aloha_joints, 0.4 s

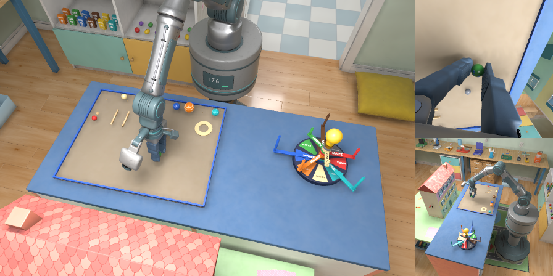R joints 11 44 90 0 38 89, 662 -123 73, 14 -3 -99, 98 -17 14, 24. Torso joints 120. Base. Camera 1154 190 1009, -54 -14 -83, -22 97 -1
[0.193, 0.770, 1.569, 0.003, 0.661, 1.548, 0.26, 0.120, 0.000, 0.000, 0.000]

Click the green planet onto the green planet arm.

[0.041, 0.647, 1.743, -0.024, 0.617, 1.720, 0.18, 0.120, 0.000, 0.000, 0.000]
